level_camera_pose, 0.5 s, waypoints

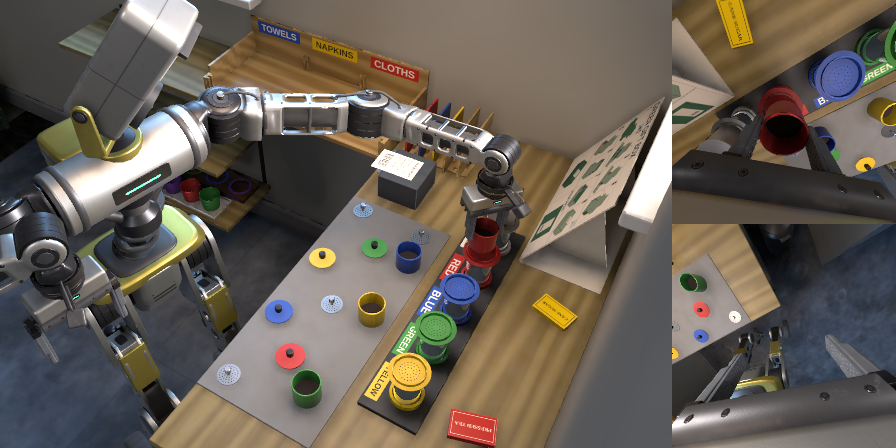R -402 860 593, 0 100 0, -72 0 -70, 110. L 296 1035 959, -1 100 0, -96 -1 -27, 57. Base. Camera 1209, -1 73 69, 100 2 0
R399715398500600500428500430110 L574759490499600500404499473057 B500500500

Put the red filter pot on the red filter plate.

L575761490500600500404500472051
